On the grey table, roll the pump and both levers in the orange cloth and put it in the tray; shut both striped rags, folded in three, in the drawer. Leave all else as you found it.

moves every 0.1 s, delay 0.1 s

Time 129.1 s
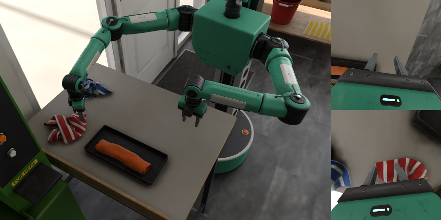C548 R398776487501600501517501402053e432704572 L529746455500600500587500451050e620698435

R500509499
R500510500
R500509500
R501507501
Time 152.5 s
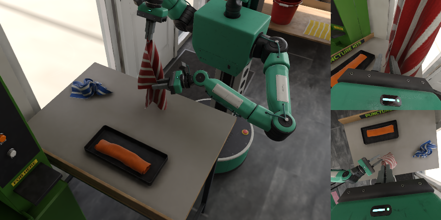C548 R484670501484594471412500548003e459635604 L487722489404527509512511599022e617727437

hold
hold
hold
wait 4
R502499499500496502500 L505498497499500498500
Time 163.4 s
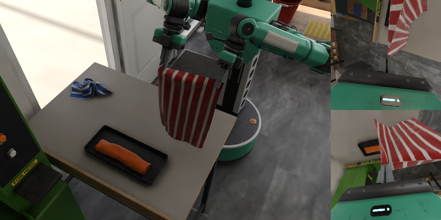C548 R500676464479591463587500451003e489654571 L546676439469586460538550578002e648667470

hold
hold
hold
hold
R499499500 L499499500
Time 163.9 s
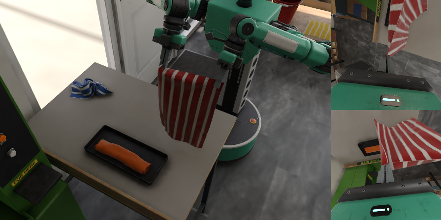C548 R500675464479591463587500451003e489654571 L546676439469586460538550578002e648667470

R494500492497500501500 L494500491498500501500
R488502482495500503500 L488501481495499502500
R483504474493500504500 L483503473493499503500
R481504471492500504500 L481504470493499504500
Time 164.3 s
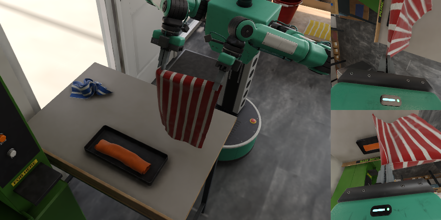C548 R496676458477588459587500451003e490657568 L543676433468584457536553576002e644668470

R484505476493499504500 L484504474493500503500
R489506483495500503500 L488505482494500502500
R495509493497500502500 L494508493
R499513500 L499512500
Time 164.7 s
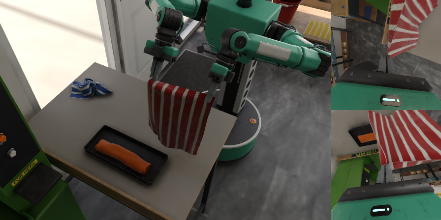C548 R491679449474584452587500452003e492660564 L537679423465579450534560572002e641670469

R501518504 L502518503500500501500
R502522505 L502522505
R503525508 L504525508
R506526513 L506525513
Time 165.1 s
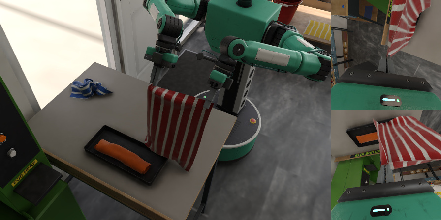C548 R491688449473583451588500452003e486663566 L537688424464579450533561572002e645675467

R509527519 L509527518
R511529522 L511528522
R513532525 L513530525e517510497
R514533526 L514531526
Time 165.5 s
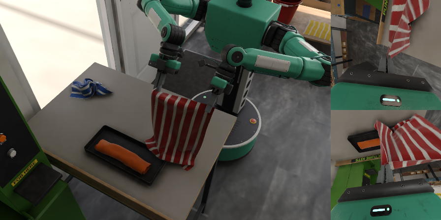C548 R495700456472583451587500452003e478665573 L541700431464579450533561572002e652679465

R515533529 L515532527
R516533530e487505514 L515533529
R516534530502500498500e489505511 L515533530
R516532530505500497500 L516531529
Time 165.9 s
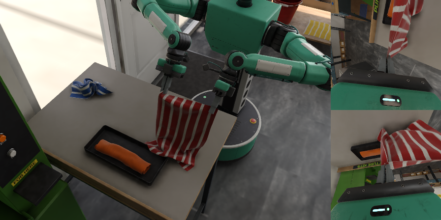C548 R500713467472583451587500452003e473667578 L547713441464579450533561572002e659683465

R516532530508500496500 L516531529
R517532530510500494500 L515532529501500499500
R516532530512500493500 L515531529
R516531530513500493500 L515531529501500499500e506508500
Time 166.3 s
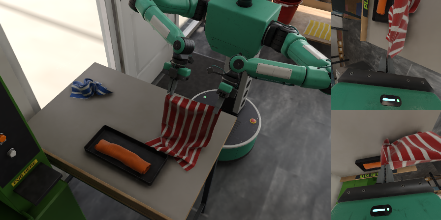C548 R508729481479590461587500451003e469671580 L554729455465579450533560572002e665690464

R516530529512500493500 L516530529501500499500
R516530529510500494500 L516530529502500499500
R516531529509500495500 L515531529503501499500
R516532530508500496500 L515532529503501499500
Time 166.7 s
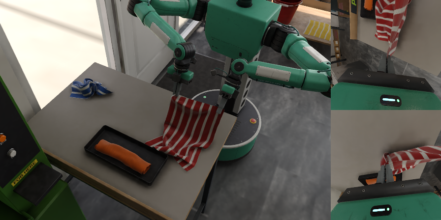C548 R515743493487596477587500451003e466677580 L561743467465581452534558574002e668695464

R515532530506500497500e495513500 L516532529504500499500
R516532530506500497500e495513500 L516531529505500499500
R516531529505500497500e496513499 L515530529506501500500
R515530527505500497500e496514499 L515530528506501500500
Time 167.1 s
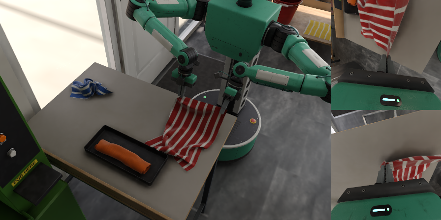C548 R522757505492599486587500451003e464682580 L568757479466584458535553577002e671701464

R513527525505500497500e497515498 L513527525504500499500
R512524523504500497500e498513498 L512525523503500499500
R511522521503500498500 L510522521502501500500
R511520520503500498500 L510520519502501500500
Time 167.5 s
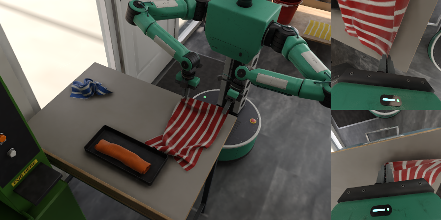C548 R527767514495600492587500451003e463686580 L572767488466586462536549580002e671706464

R510518518 L510518517
R508516516502500499500 L508516516501500499500
R507513514502500499500 L506514513e494506499
R506509511502500499500 L505510510
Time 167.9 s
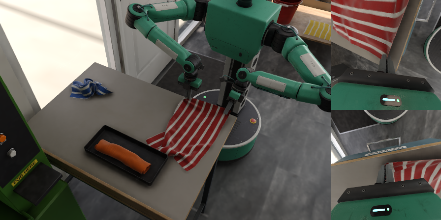C548 R531777522498600496587500451003e463691579 L577776496466587465537547581002e670712464

R503504506 L503504506
L502501503
hold
hold
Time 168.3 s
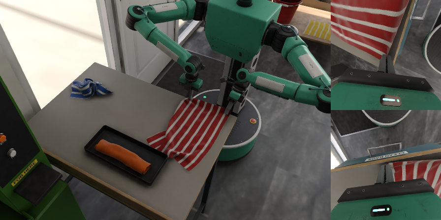C548 R532778524498600497587500451003e463692579 L578778498467587465537546581002e670713464

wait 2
R502494501
R503487502
R505482503
R506480503 L500499501
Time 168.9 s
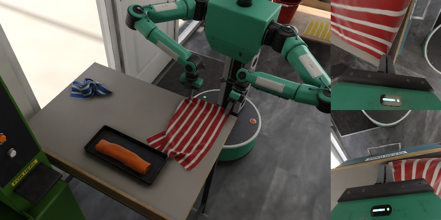C548 R533776524498600497587500451003e463691579 L578778497467587465537546581002e670713464

R505482503
R504486503
R502492502
R501497502
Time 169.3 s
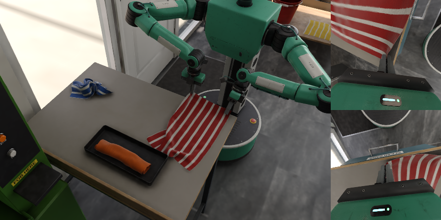C548 R535768525498600497587500451003e463686579 L578778497467587465537546581002e670713464

hold
hold
R500500501500500500527
hold
hold
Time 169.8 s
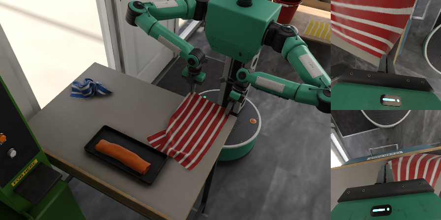C548 R535768525498600497587500451022e463687579 L578778497467587465537546581002e670713464

R500499501
R499499501500500500525
R495496504
R490494507
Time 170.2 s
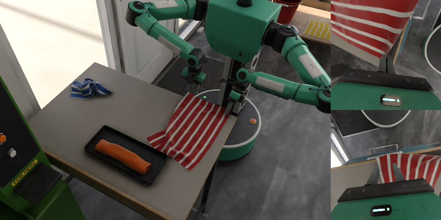C548 R535768525498600497587500452055e463686580 L578778497467587465537546581002e670713464

R487489509
R487485509
R491489506
hold
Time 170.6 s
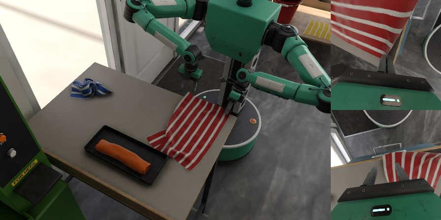C548 R529763528498600497587500451055e460684587 L578778497467587465537546581002e670713464

hold
hold
hold
R501499502497506500500e501496502
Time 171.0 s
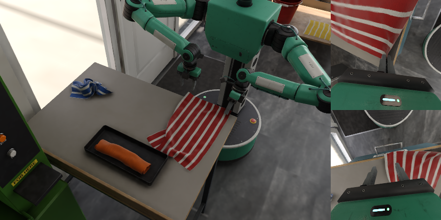C548 R529763528498600497587500452055e460684587 L578778497467587465537546581002e670713464

R502499502494513501500
R502499502493517501500
R502500502492517500497
R501500502492517500500
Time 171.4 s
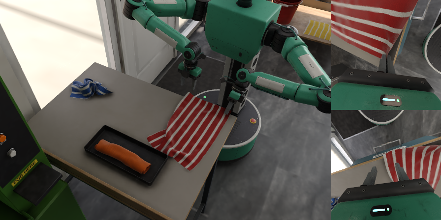C548 R530763529496599490577496436055e460683588 L578778497467587465537546581002e670713464

R501500502492517500500
R502500502492517499500
R502500502492517499500
R502500503492516498500e499500502
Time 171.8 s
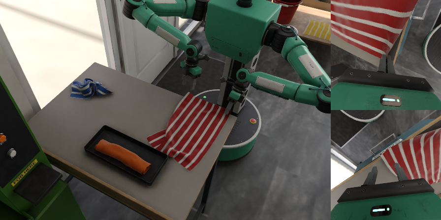C548 R530764529493598480561488421052e459683589 L578778497467587465537546581002e670713464

R502500503492516498500
R502500502491517498500
R502501502491516497497
R503501502491516497500
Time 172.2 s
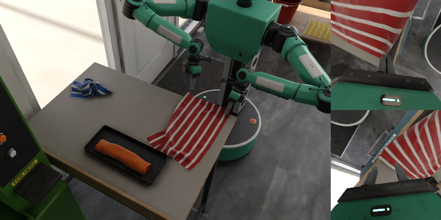C548 R531764530489595469536475410052e459684589 L578778497467587465537546581002e670713464

R503501502491516497500
R503502501490516496500
R504503501490515496500
R504504501490515496500e501512493
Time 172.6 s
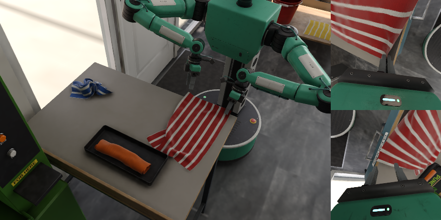C548 R532765530486590459513461409049e458689588 L578778497467587465537546581002e670713464

R506505501489515496497
R506505501489514495500
R506506501489514495500
R506507500489514495500
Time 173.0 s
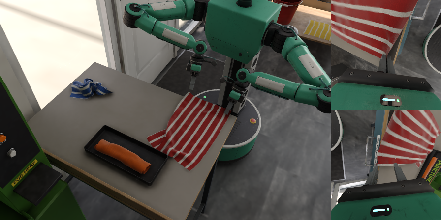C548 R534768530482584449491447416046e459696584 L578778497467587465537546581002e670713464

R507507500489514494497
R507507500489514494500
R506507500488513494500
R506507500489512494500e505523491
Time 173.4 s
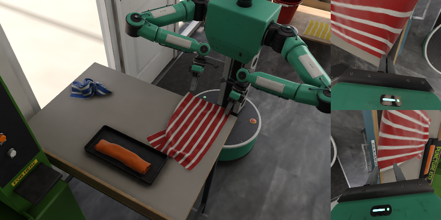C548 R537771530478577440469436430043e461707579 L578778497467587465537546581002e670713464

R506506501490510494500
R504503501494506496500
hold
hold
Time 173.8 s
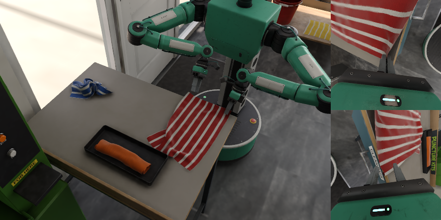C548 R539773529476571434456432442043e463713576 L578778497467587465537546581002e670713464

hold
hold
R497506495
R494512490
R493515489
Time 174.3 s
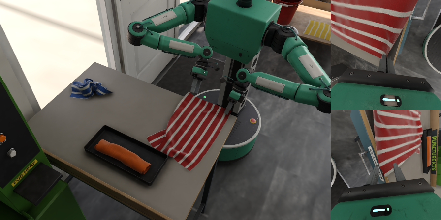C548 R538775528475571434456431442043e462714577 L578778497467587465537546581002e670713464

R494513490
R497507494
hold
hold
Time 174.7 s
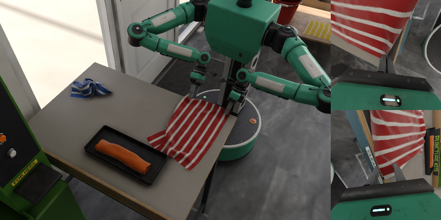C548 R536780524475571435456432442043e462716578 L578778497467587465537546581002e670713464

R500500501500500500460
R500500501500500500460
R500499501499500500469
hold
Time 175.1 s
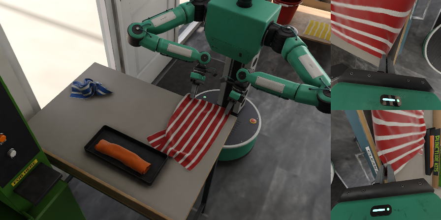C548 R536780524475571435456431442002e462716578 L578778497467587465537546581002e670713464

hold
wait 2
R498493500501500500500 L499493501
R496486498502500499500 L498487500
R494479497503499498500 L497481500
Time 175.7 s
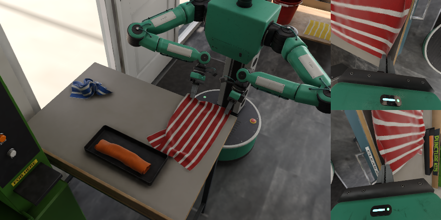C548 R536779524475571434457431442002e461716579 L578777497467587465537547581002e670713464

R492476496503499498500e493475511 L496477499e499494500
R490473493503500498500e496483508 L494474497e497482499
R488471489503500499500e492473514 L492473493
R484469485503499498500 L487469488499500500500
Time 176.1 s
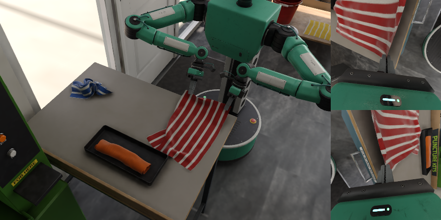C548 R532768521478575438455436438002e458704584 L576767496467587465537547580002e669705463

R482465482503499498500 L483465484498500501500
R481463480503499498500 L480463480
R480462478503499498500 L480463477499500501500
R480463476503500499500 L481463476498500501500e496482501
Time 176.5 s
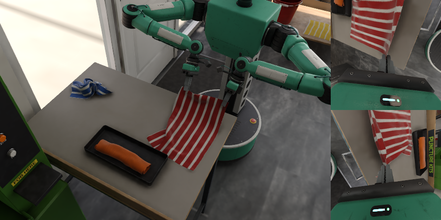C548 R524753512481579441454440434002e455693592 L568753488466587463536548580002e668698464

R480463476502500499500 L481463476e494482501
R480463475502500499500 L480463475e492483501
R479463474502500499500 L480463474499500501500e490484502
R479463473502500499500 L480463473498499501500e489486501
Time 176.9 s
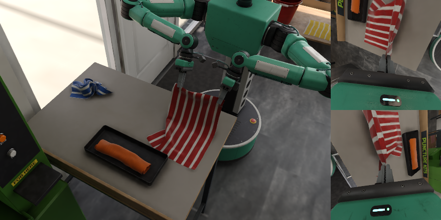C548 R515737501482581445453444432002e456685594 L559737477465586462536550579002e665690464

R479463473 L480463473e487488500
R479464473501499499500 L480465473499500501500e486488501
R480466474502499499500 L481467474
R484472479 L485472479498500501500
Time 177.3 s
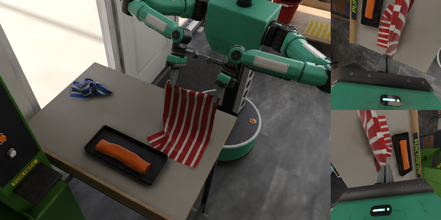C548 R508723491484583446453446430002e458681593 L552724466465585461535551579002e661685465

R488478485 L489477484
R494488493 L494487492
R498495499
R500499501
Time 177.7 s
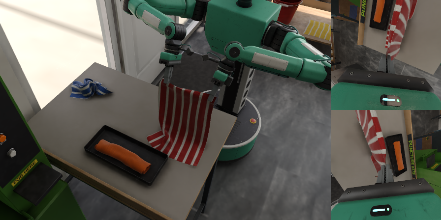C548 R502714483485584447453447429002e460678591 L546714459464584459535552578002e657682465

hold
hold
R500500501501500500500
hold
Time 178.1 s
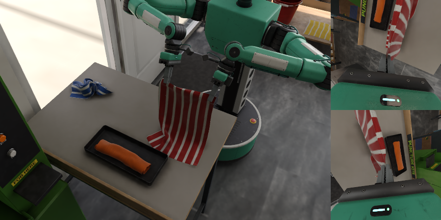C548 R502714483485584447453447430002e460678590 L547715459464584459534552578002e657682465

hold
hold
hold
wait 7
R500487501 L500487500
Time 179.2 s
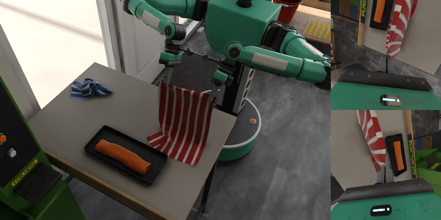C548 R502715483485584448453447429002e460678590 L547715459464584459534552578002e657682465

R500475500 L500474499
R501464499 L501464499
R501459498e509481497 L501459499
R501458498 L502458498
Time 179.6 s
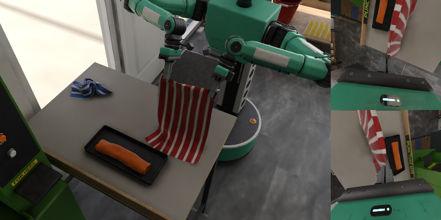C548 R502704482485584448453448429002e463672590 L547704458464584459534552578002e656677466

R501458500 L503458499
R505459506500501500500 L506460506
R509460514 L510460513
R514466523 L515465521e505483508
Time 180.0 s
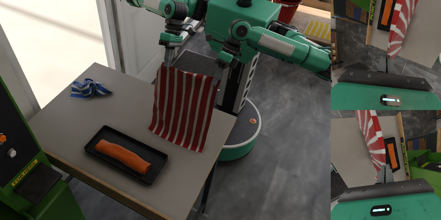C548 R504686483485584448452448429002e466664590 L548686459464584459534552578002e655670469

R518473528 L518472528e509485508
R520484531 L520483531e511490506
R520492533 L521492533
R521497535 L522496535
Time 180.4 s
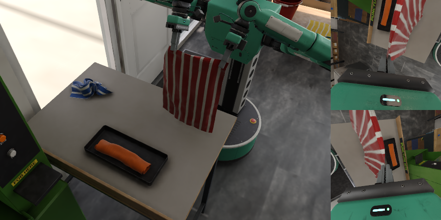C548 R512676495485584448452447430002e466659596 L556676471464584459534553578002e660665472

R522499536e497493516 L523497536
R522498535e499492515 L521497535
R519498532 L519498532
R515500527 L515499527
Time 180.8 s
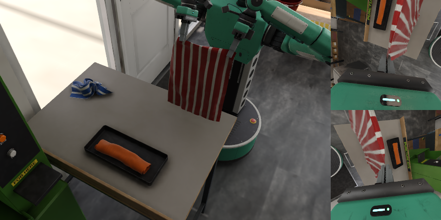C548 R520676510485584448452447430002e466656603 L565676485464584459534553578002e665663474

R512502522 L512501522502500499500
R510503519502500499500 L511501519502501499500
R510502518 L510501517502501499500e505496503
R508501515502499499500 L508501515
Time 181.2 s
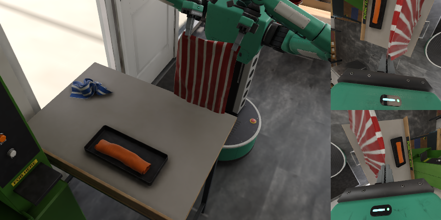C548 R525676519485585449452449429002e465655605 L570676494465585461535551578002e667661475

R506501512502499499500 L506501512501500499500
hold
R501500502 L501500502
hold
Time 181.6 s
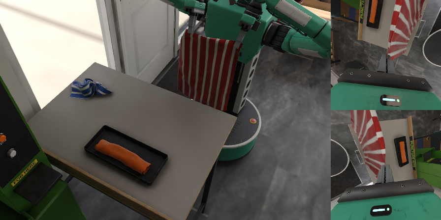C548 R527677522487586450452450428002e465655606 L572677498466586462536550579002e667660476

hold
hold
hold
hold
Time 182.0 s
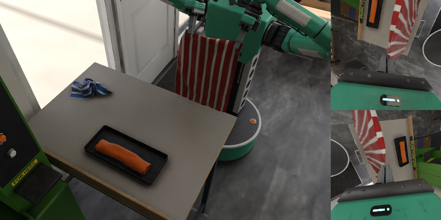C548 R528677522487586450452450427002e465655606 L572677498466586462536550579002e667660476

L500498502
hold
hold
L501499501
